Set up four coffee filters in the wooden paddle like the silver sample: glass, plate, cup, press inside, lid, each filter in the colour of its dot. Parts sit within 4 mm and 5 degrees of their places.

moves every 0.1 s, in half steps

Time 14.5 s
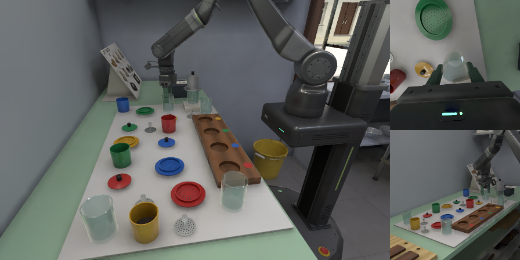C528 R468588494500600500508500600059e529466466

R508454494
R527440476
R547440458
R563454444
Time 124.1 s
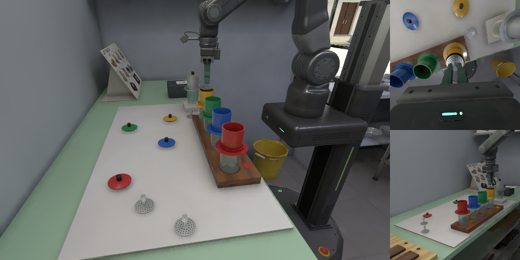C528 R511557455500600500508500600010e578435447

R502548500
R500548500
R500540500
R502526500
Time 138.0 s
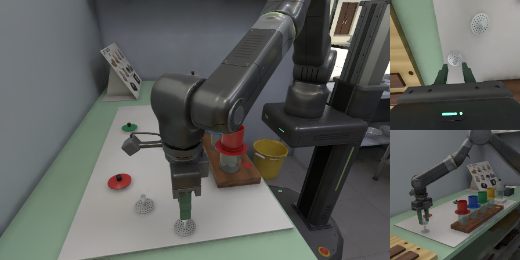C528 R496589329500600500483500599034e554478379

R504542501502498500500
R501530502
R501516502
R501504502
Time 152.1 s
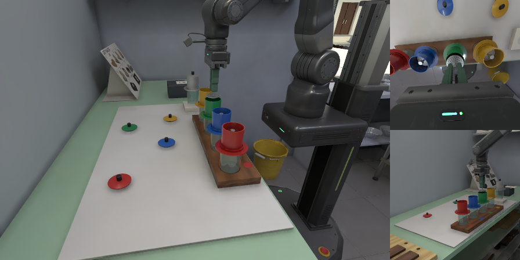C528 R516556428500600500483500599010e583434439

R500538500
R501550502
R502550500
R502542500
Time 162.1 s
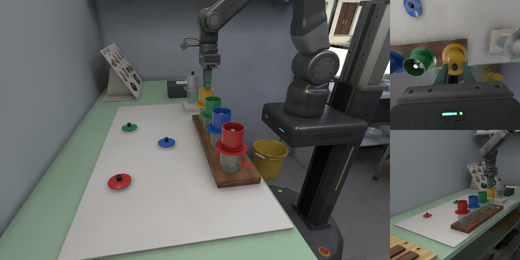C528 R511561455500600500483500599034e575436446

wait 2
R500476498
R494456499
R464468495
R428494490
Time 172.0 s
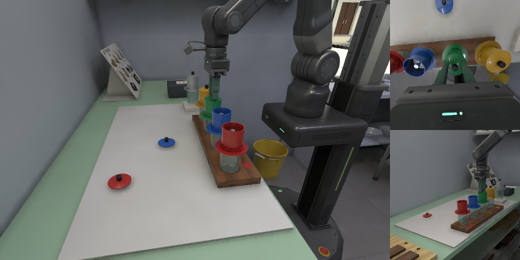C528 R516561428500600500482500598034e578435437

R494456499
R466478489
R433516479
R414544472
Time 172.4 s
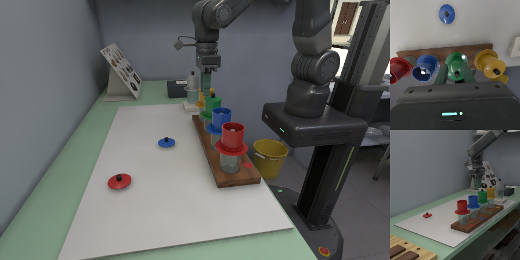C528 R506559425500600500482500598034e575436436

R414556472
R418560473
R420562474
R424564475
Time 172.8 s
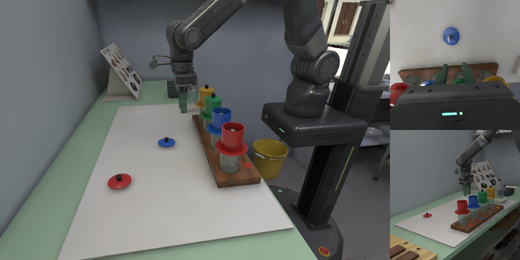C528 R488573419501600501482500598034e555447428

R427564478500502502500
R441560481
R458552486
R477538492
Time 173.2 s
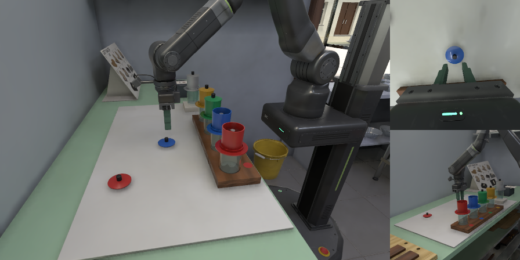C528 R476585415501600501483499599034e541458423

R488526497
R496514499
hold
hold
hold
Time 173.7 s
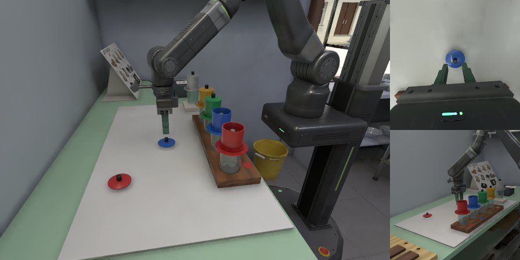C528 R475588414500600500483500599034e538461422

hold
R503514503
R503528503500498500500
R501536502
R501536502
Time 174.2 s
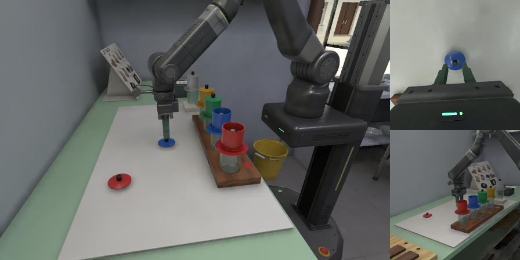C528 R475593415500600501482500598034e535464421

R502530500
R502520500
R502510500498500501500
hold
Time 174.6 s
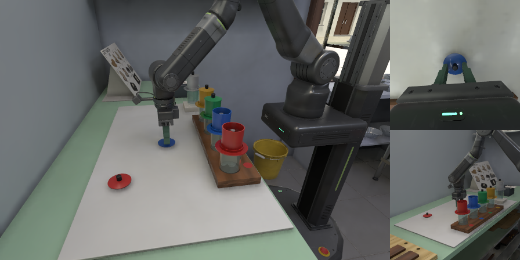C528 R475598415500600500482500598034e533467420

hold
R502498500500500500474
hold
hold
hold
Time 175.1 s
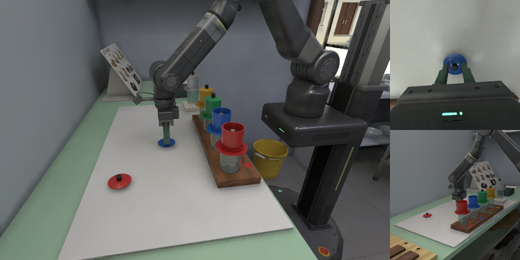C528 R475598415500600500482500598022e533467420

hold
hold
hold
R501498502500500500496
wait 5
R502474500500500500490
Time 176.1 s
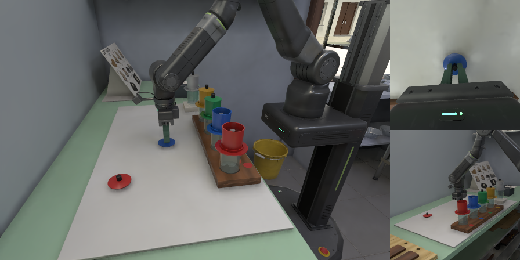C528 R476598415500600500482500598012e533467420

R504446499
R513418497
R526404494
R542402488
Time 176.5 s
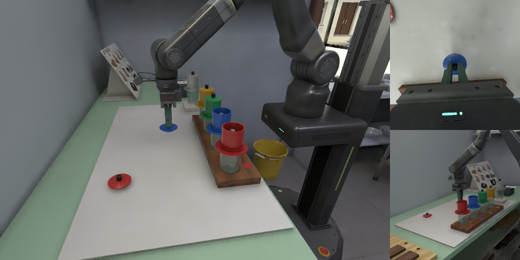C528 R479580414500600500482500598012e542457423

R558410483
R569422480
R580432477
R587440474
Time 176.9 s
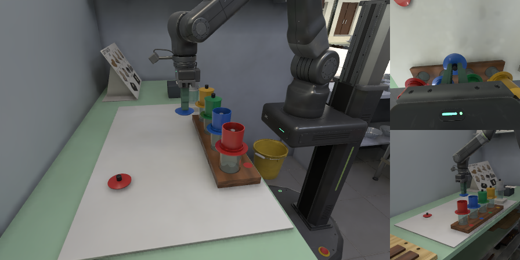C528 R495564409499600500482500598012e560445426

R589444473
R591448473
R591456475
R580476477
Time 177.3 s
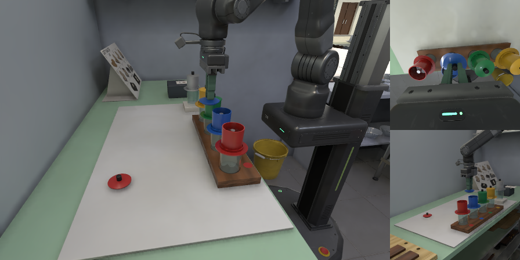C528 R514554403499600500482500598012e578436430

R566496481
R540512489
R517520496
R506514500
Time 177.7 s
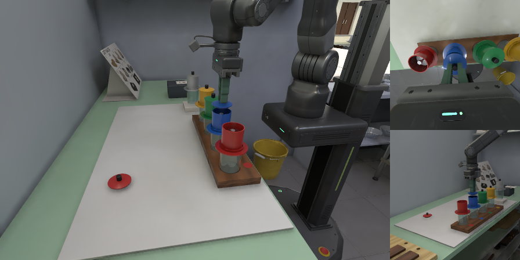C528 R521556401500600500482500598012e583435430

hold
hold
R500500500
hold
hold
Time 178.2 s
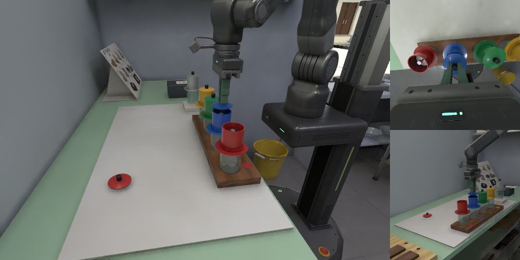C528 R521557401500600500482500598012e583435430

hold
R500508502
R500516502
R500518502
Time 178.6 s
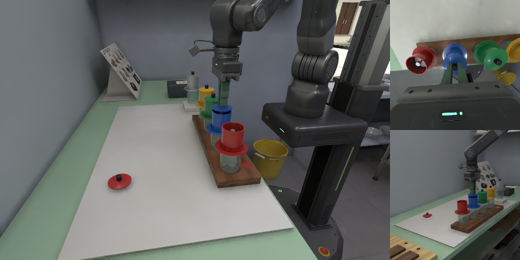C528 R521559401500600500482500598012e582436429

R501516502
R501512502
R502506500500500500522
hold
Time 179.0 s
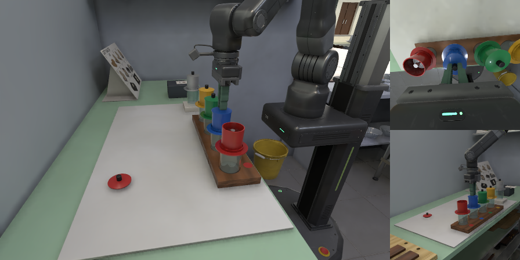C528 R521561401500600500482500598012e580436428

hold
hold
hold
hold
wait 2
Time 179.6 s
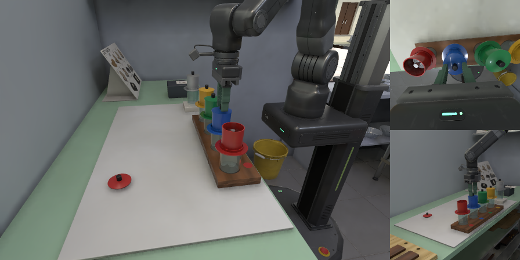C528 R521561401500600500482500598034e580436428

R500476502
R494456499
R467466484
R436494466
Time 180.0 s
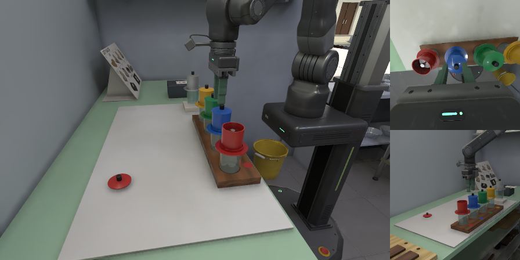C528 R516555398500600500482500598034e581436429

R416520455
R413532454500500500503
R416538456
R416538456
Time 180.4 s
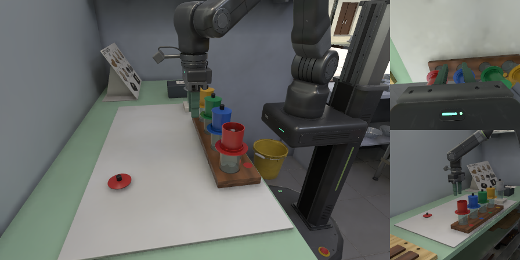C528 R497562388501600500482500598034e565444418

R417540455
R417540455500500502503
R416538456
R418538457
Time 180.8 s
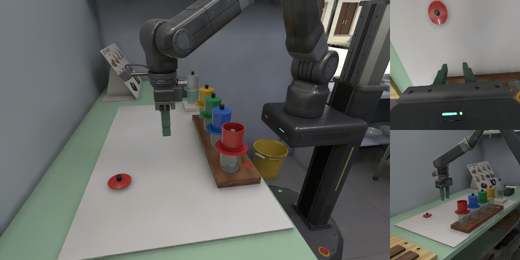C528 R479571378500600500482500598037e550457409

R416538456
R416540456
R418540457
R424538458
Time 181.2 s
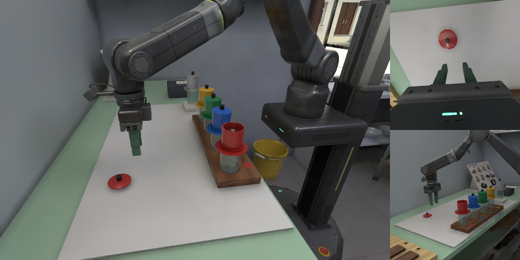C528 R461580368500600500482500598037e537474401

R434536465
R449532473
R467526484
R482518491
